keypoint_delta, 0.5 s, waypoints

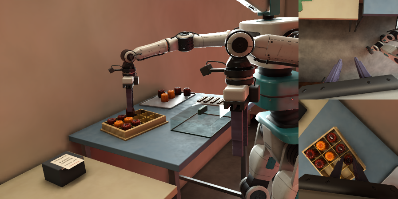R -138 429 1368, -8 100 1, 7 0 100, 36. L 199 339 669, 0 100 0, 47 0 88, 50. Base. Camera 508, -3 28 96, 99 10 0

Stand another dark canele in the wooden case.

R500522501499499504499499495 L500500500 B500500500
